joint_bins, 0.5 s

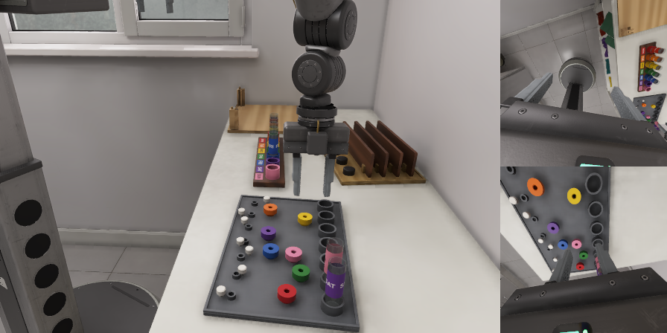R joints 36 99 -102 98 -31 -4 60, 108 -684 138, -12 -6 -99, 47 -88 0, 44. L joints 133 -8 -133 106 -32 29 -158, 457 10 418, 0 0 -100, 0 -100 0, 110. Torso joints 907. Camera -478 -911 473, 77 47 -42, 52 -85 0

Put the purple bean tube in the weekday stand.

106 125 84 77 188 171 113 101 128 128 128 128 128 128 128 255 128
